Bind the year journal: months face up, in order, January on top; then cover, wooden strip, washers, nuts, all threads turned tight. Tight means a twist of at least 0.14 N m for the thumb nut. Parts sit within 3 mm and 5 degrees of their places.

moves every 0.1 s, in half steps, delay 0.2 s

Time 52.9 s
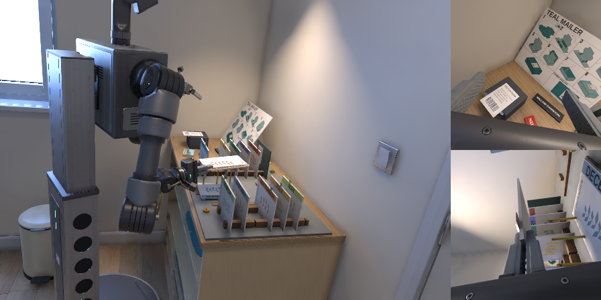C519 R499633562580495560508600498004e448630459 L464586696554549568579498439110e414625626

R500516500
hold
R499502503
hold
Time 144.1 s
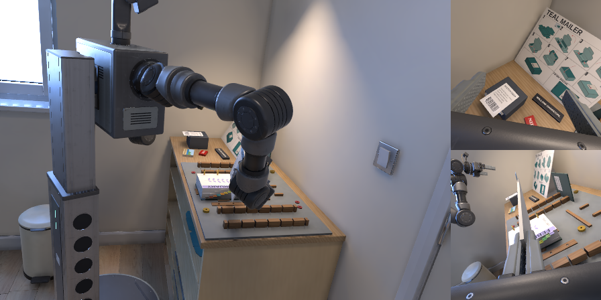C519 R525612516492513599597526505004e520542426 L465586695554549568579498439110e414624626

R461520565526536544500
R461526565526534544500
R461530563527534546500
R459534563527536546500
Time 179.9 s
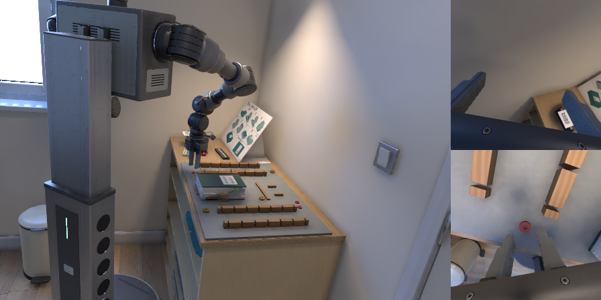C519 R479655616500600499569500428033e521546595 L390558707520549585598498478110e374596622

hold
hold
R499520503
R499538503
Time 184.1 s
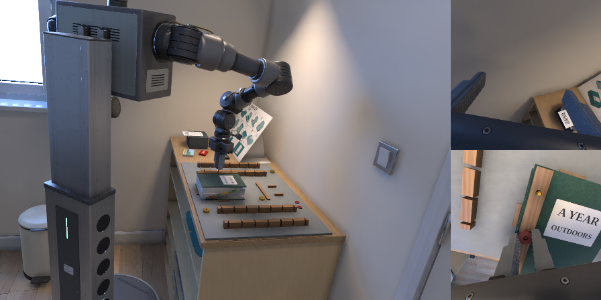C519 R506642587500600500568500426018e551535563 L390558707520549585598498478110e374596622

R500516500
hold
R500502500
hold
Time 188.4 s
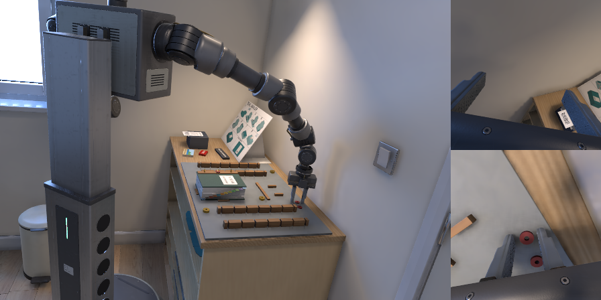C519 R594662567500600500599500489032e553549544 L390557707520549585598498478110e374596622

hold
hold
hold
hold
hold
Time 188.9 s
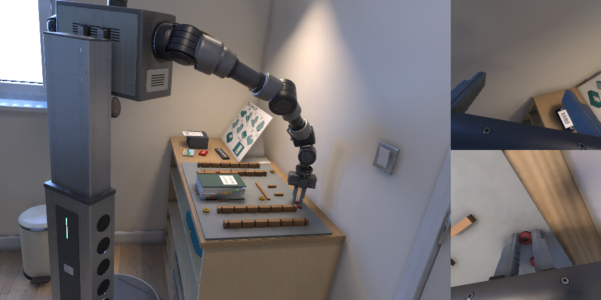C519 R594662567500600500599500489018e554549544 L390557707520549585598498478110e374596622

R500492500
R500478500
R502462499
R499450498
R480446503500498500500
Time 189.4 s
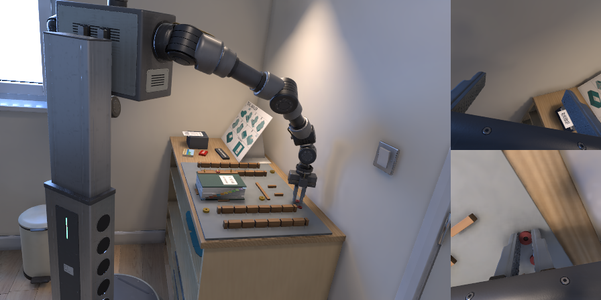C519 R594660567500600500599500489018e555547543 L390557707520549585598498478110e374596622

R448448508500496500500
R415456513498492501500
R391460517499490503500
R376464522499488503500
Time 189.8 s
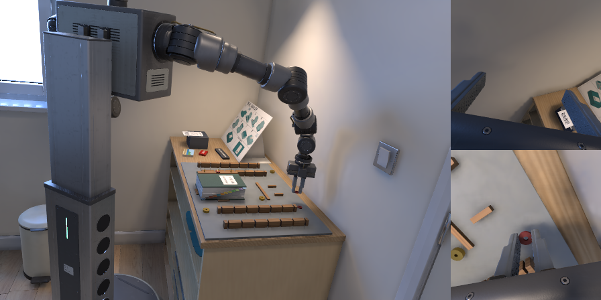C519 R589650568500600500600500491018e559535535 L390557707520549585598498478110e374596622

R370470522499486503500
R368476523499484503500
R368480523499484503500e499496526
R366482522499484503500e496502542
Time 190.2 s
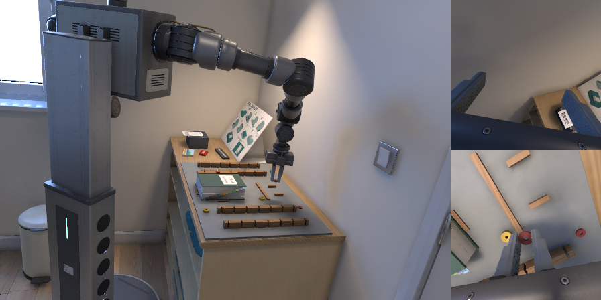C519 R564642572500600499600500500018e561529529 L390557707520549585598498479110e374596622

R366484522500484500500e492506556
R366484524500484500500e487510572
R366486522501484502500
R368488521501486502500
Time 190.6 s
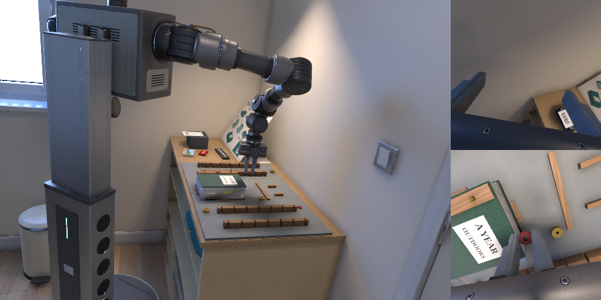C519 R535638577500600499599500512018e560529537 L390557707520549585598498479110e374596622

R371488520500488500500
R383490518500488500500
R400494516500490500500e446520600
R430498512500494500500e456510575
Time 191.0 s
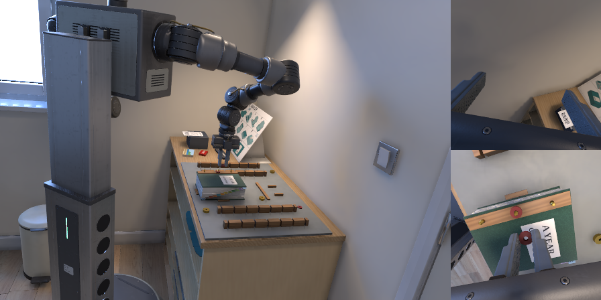C519 R507635581500600500598500522018e554534557 L390557707520549585598498479110e374596622

R470504504e480506533
Re495506504
hold
hold
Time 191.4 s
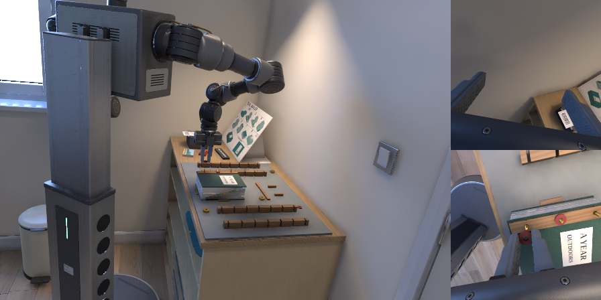C519 R492634584500600500596500527018e545537573 L390558707520549585598498478110e374596622

hold
hold
hold
R500518500
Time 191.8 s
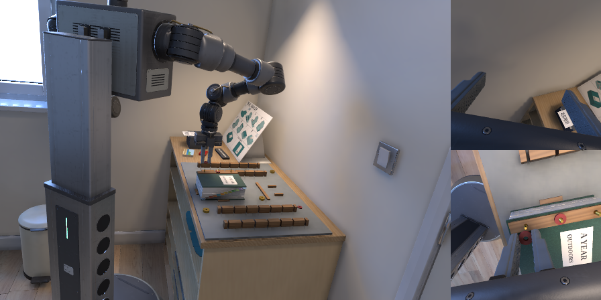C519 R492635584500600500596500527018e545537572 L390557707520549585598498478110e374596622

R500534500
R499536498
R500526500
R500520500
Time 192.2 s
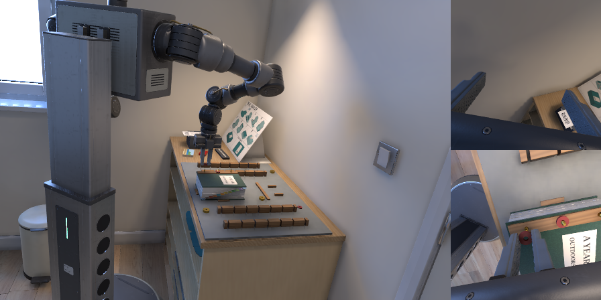C519 R492638584500600500596500527018e545540572 L390557707520549585598498478110e374596622

R500516500
R500516500
R500518500
hold
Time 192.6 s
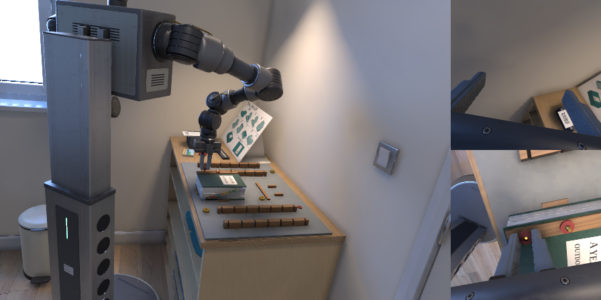C519 R492643584500600500596500527018e544543570 L390557707520549585598498478110e374596622

hold
R500504500500500500510
R500502500500500500507
R498500501
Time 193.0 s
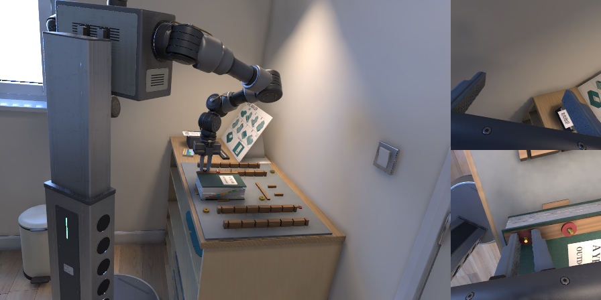C519 R492645584500600500596500527018e544545570 L390557707520549585598498478110e374596622

hold
hold
hold
hold
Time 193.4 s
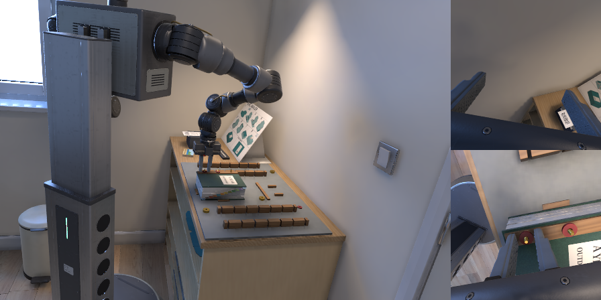C519 R492645584500600500596500527025e544545570 L390557707520549585598498478110e374596622

hold
R502500499500500500508
hold
hold
hold
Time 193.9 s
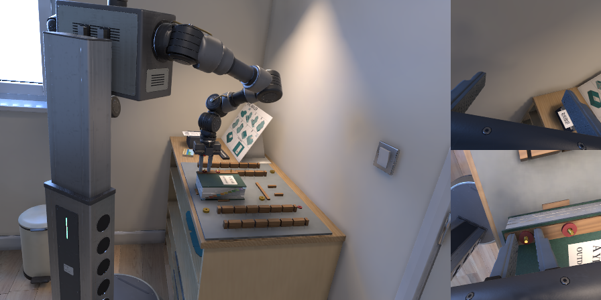C519 R492645584500600500596500527025e544545570 L390557707520549585598498478110e374596622

R500486500
R500464500
R520456495
R554468485500502500500
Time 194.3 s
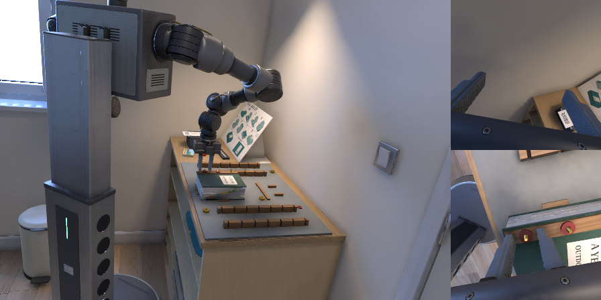C519 R492644584500600500596500527033e544544570 L390557707520549585598498478110e374596622

R591486474498504501500e554464413
R618500467498506501500e556466389
R630510465501508502500e549468379
R630516465501508502500
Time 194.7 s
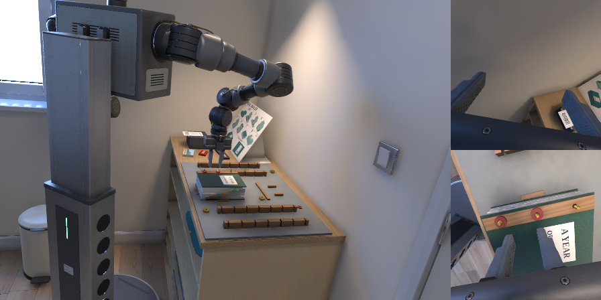C519 R506637580500600499597500525033e552536561 L390558707520549585598498478110e374596622

R628520466500508500500
R626524466499508498500
R628526466499508498500
R630528465500508500500
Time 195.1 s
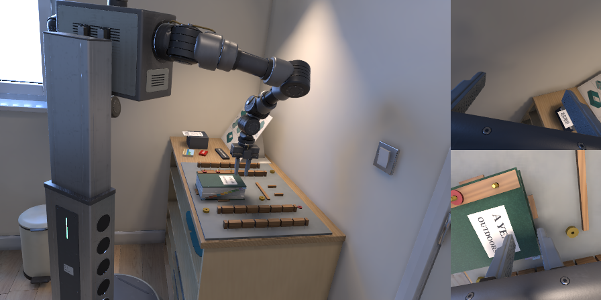C519 R534641573499600499598501519033e560531537 L390557707520549585598498478110e374596622

R628530466500508500500e501498474
R630530465501508497500
R628530466501508497500
R625530464501508497500
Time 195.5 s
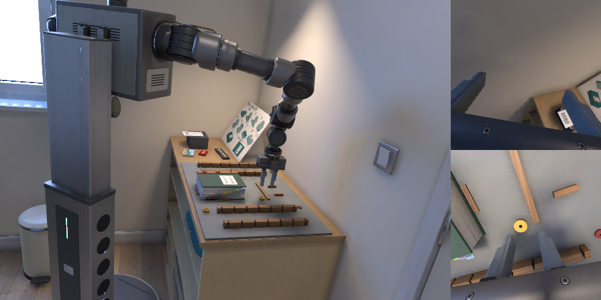C519 R562647565499600499599501513033e561530526 L390557707520549585598498478110e374596622

R618528469501506497500
R603524472501504497500
R570518482
R531508491499502498500
